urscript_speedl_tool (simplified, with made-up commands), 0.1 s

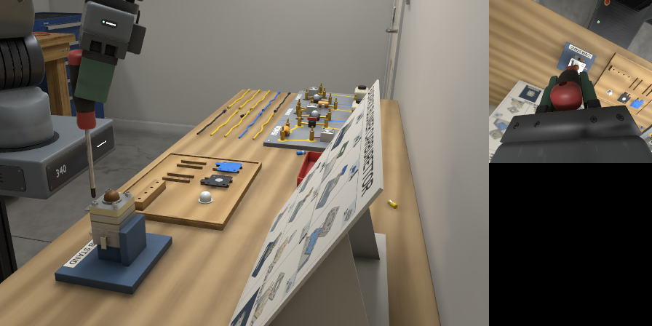R -196 130 602, -28 96 -10, -33 0 94, 32. Base. Camera 1221, 0 36 93, 100 -1 0

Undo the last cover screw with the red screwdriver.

speedl(in_tool([-0.002, 0.001, 0.016, -0.14, 0.00, 0.46]), a=5)
rq_move(255)
set_base([0.000, 0.000, 0.00])
